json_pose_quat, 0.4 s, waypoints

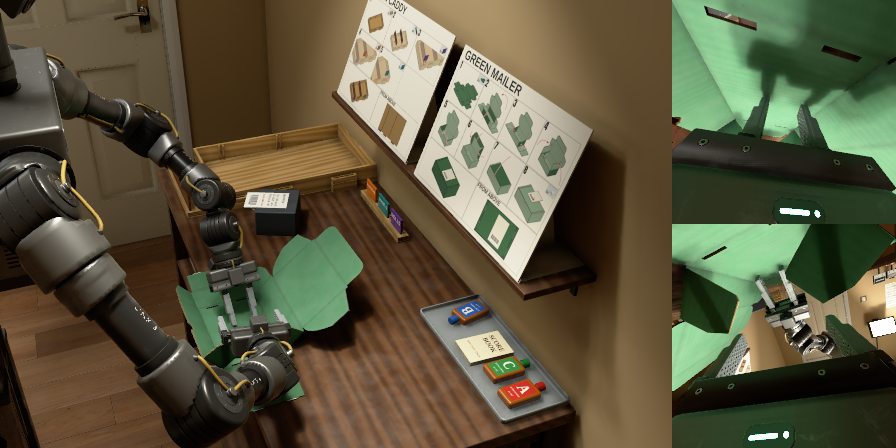R 419 -31 886, 5 97 -23, -99 7 9, 110. L 432 84 798, 4 -58 -81, 100 7 1, 40. Base. Camera 131 -1293 1969, 30 78 -55, 93 -36 0
{"right": {"position": [0.419, -0.031, 0.886], "rotation": [0.431, -0.511, 0.593, 0.449], "gripper": 0.110}, "left": {"position": [0.432, 0.084, 0.798], "rotation": [0.226, 0.651, 0.695, -0.207], "gripper": 0.040}, "base": [0.000, 0.000, 0.000]}

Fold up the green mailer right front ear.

{"right": {"position": [0.425, -0.031, 0.882], "rotation": [0.421, -0.518, 0.585, 0.460]}, "left": {"position": [0.430, 0.084, 0.793], "rotation": [0.222, 0.652, 0.695, -0.206], "gripper": 0.041}}
